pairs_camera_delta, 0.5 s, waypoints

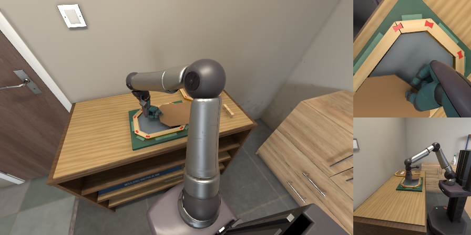R -90 -15 735, 73 25 64, -61 66 43, 0, tips 16 41 123, 18 54 124, 6 45 62, -10 43 56, -22 42 51. Base. Camera 603, 0 -68 -73

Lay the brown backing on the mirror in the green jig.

position x=-55 y=+14 z=-11 rotation rx=-0.1 ry=-0.1 rz=+0.1 thumb thumb_x=+2 thumb_y=+20 thumb_z=-9 index index_x=+2 index_y=-21 index_z=-10 middle middle_x=+0 middle_y=+0 middle_z=+0 ring ring_x=+0 ring_y=-1 ring_z=+0 little little_x=+0 little_y=+0 little_z=+0
